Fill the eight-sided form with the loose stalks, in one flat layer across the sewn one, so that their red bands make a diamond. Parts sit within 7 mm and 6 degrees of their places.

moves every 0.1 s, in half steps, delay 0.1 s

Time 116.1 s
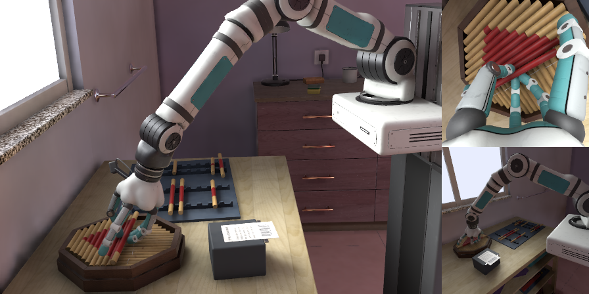C518 R442637503462592503592538497014t500485647i595469642m509512646r492512647l404469642e536514540

R503492503t500496500
R505484504i506498497m502502500r497503500l494498496
R505476506498502499500t500501500i510497494m499499500r500500499l489496492
R504470516491522495500t500502500i511496492m499498500r501499500l488496492
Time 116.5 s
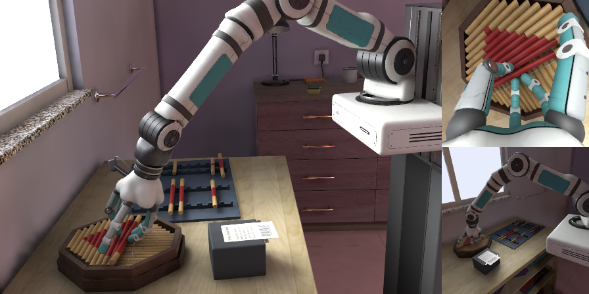C518 R442635504463593503593537497022t500481647i598468640m511516646r489515647l402468641e536514540

R506470531484542491500i511497492r501499500l489497491
R510474546481554488500i508497493l493498494
R513480556481560486500i506498495l495498495
R512484560483562487500
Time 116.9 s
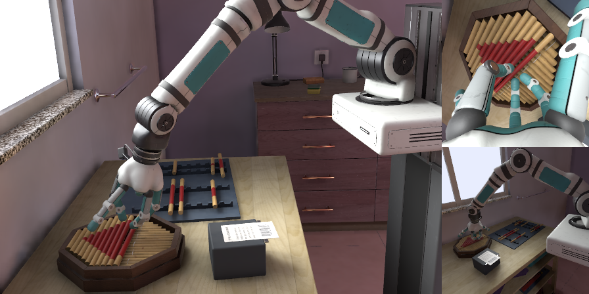C518 R444630509469595503590531470018t500483647i610464632m510514646r490514647l391465632e537509544

R515490563483562487500i504499496l498499498
R514494567485562485500
R514496567487562486500i503499497
R515496565489562487500i503499497
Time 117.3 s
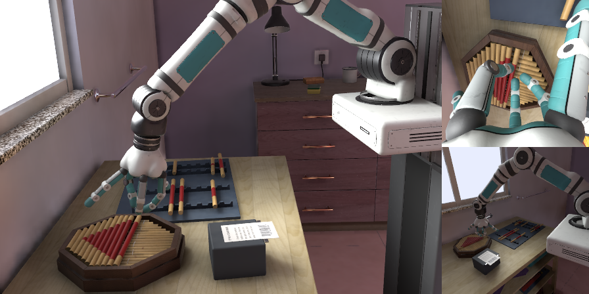C518 R447628524481598502565514425018t500483647i611464631m510514646r490514647l388463629e536506551

R515496565492562485500
R514498567494562486500
R514498567496562486500
R514498567496562486500
